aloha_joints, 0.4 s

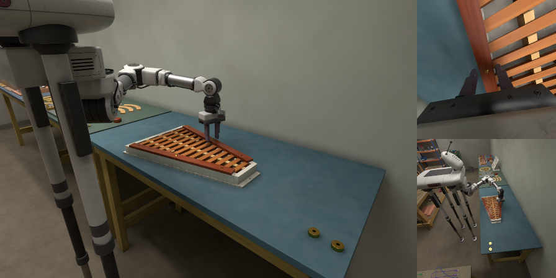R joints -44 97 93 116 85 84 31, 671 -104 63, 1 0 -100, -98 22 0, 41. Torso joints 596. Base. Camera -69 -745 468, 69 61 -39, 67 -75 -1
[-0.768, 1.701, 1.623, 2.020, 1.484, 1.471, 0.547, 0.37, 0.596, 0.000, 0.000, 0.000]

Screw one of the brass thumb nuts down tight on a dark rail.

[-0.774, 1.741, 1.561, 2.013, 1.419, 1.511, 0.557, 0.37, 0.595, 0.000, 0.000, 0.000]
